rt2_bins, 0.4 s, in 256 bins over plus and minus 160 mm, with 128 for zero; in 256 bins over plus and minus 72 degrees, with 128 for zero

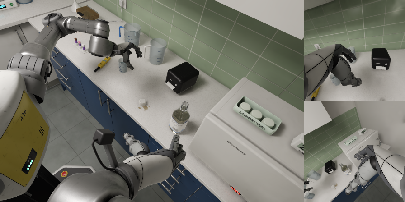R 492 -46 463, -4 81 -59, 99 -6 -14, 104, tips 9 -10 133, 25 112 135, 7 113 135, -11 113 131. L 432 501 242, 49 3 -87, -35 -91 -23, 67, tips 12 -10 134, 26 -93 136, 7 -93 135, -11 -43 71. Camera 452 -255 874, 8 62 -78, 100 -1 9

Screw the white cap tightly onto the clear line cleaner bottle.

0 128 128 128 128 128 128 0 128 128 128 128 128 128 128 128 128 128 128 128 140 103 95 125 146 142 88 128 128 128 128 128 128 128 128 128 128 128 128
